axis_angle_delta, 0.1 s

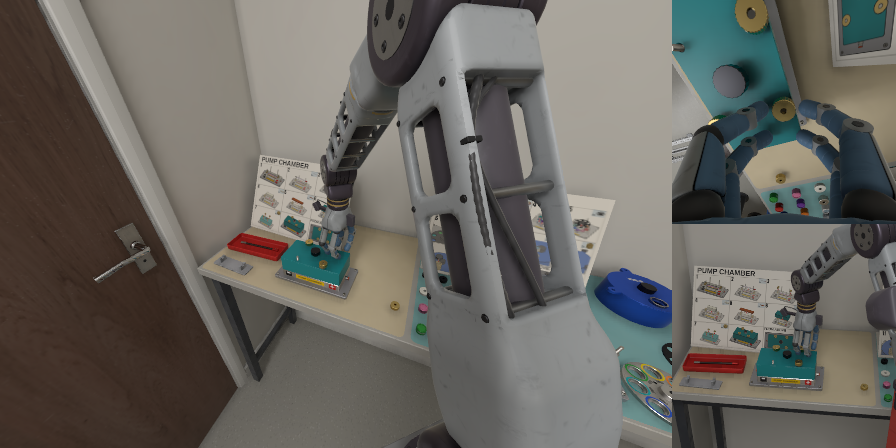R 810 -13 101, 0 0 -100, 56 -83 0, 31, tips 18 -23 147, 18 24 147, -18 22 146, -18 -21 146. Base. Head -18 33. Camera 297 162 541, 80 -26 -54, -31 -95 0

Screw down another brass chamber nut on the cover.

position: 0.7 -0.6 0.0; rotation: 0.00 0.00 1.00 29.5; gripper: 3.1; thumb: 0.0 0.0 0.0; index: 0.0 0.1 0.0; middle: 0.0 0.1 0.0; ring: 0.0 -0.2 0.0
base: 0.0 0.0 0.0
head: 0.1 0.0
